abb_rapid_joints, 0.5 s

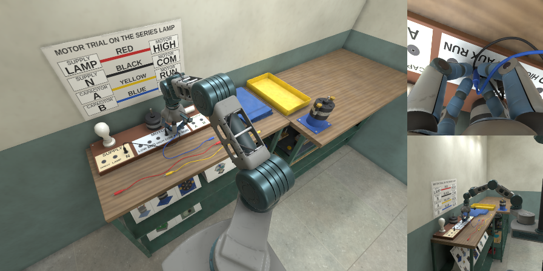R joints 49 -59 50 71 1 50 -63, 685 -39 51, 14 1 -99, 31 95 6, 18, tips 0 -18 158, 19 0 158, 0 18 157, -19 0 157. Torso joints 579. Base. Camera 11 128 749, 60 -29 -74, -44 -90 0
MoveAbsJ [48.7,-58.6,50.3,71.5,0.9,50.5,-62.6], vmax, fine, tool0;
g_MoveTo 17.5;
Set_thumb [0.0,-18.5,157.6];
Set_index [18.7,0.0,157.8];
Set_middle [0.0,18.1,156.9];
Set_ring [-18.5,0.0,157.5];
Set_torso [578.5];
Set_base [0.0,0.0,0.0];

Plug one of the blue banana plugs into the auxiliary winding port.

MoveAbsJ [48.7,-58.8,49.0,71.9,0.9,51.3,-62.4], vmax, fine, tool0;
g_MoveTo 28.8;
Set_thumb [0.0,-22.3,157.7];
Set_index [21.9,0.0,157.1];
Set_middle [0.0,26.0,158.2];
Set_ring [-22.1,0.0,157.1];
Set_base [-0.1,0.0,0.0];
